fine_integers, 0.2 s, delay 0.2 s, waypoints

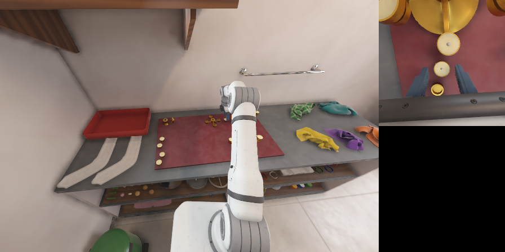R 750 -112 64, 3 -20 -98, -99 -15 0, 46. Base. Camera 6 152 691, 71 2 -70, 3 -100 0
74996,-11191,6404,22716,-19515,2327,4581,0,0,0

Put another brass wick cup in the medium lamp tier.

75004,-11197,4987,22744,-19517,2381,4581,27,0,0
